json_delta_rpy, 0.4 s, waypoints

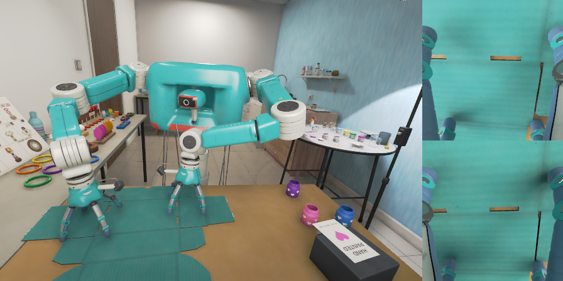R 525 -182 18, -9 6 -99, 87 -49 -11, 126, tips 0 -73 123, 72 0 123, 0 77 122, -72 0 123. L 391 46 19, 11 -5 -99, -45 -89 0, 126, tips 0 73 123, 73 0 123, 0 -73 123, -75 0 122. Base. Camera 919 182 425, -94 -11 -32, -14 99 6

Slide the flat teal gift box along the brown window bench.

{"right": {"position": {"x": -38.3, "y": 22.3, "z": 0.2}, "rotation": {"roll": 0.1, "pitch": 0.3, "yaw": -12.5}, "grip": 0.95, "thumb": {"thumb_x": 0.0, "thumb_y": 0.1, "thumb_z": 0.0}, "index": {"index_x": -0.1, "index_y": 0.0, "index_z": 0.0}, "middle": {"middle_x": 0.0, "middle_y": -6.7, "middle_z": 2.4}, "ring": {"ring_x": 0.1, "ring_y": 0.0, "ring_z": 0.0}}, "left": {"position": {"x": 14.7, "y": 40.1, "z": -0.3}, "rotation": {"roll": 0.2, "pitch": -0.3, "yaw": -10.7}, "thumb": {"thumb_x": 0.0, "thumb_y": -0.1, "thumb_z": 0.0}, "ring": {"ring_x": 4.1, "ring_y": 0.0, "ring_z": 2.0}}}
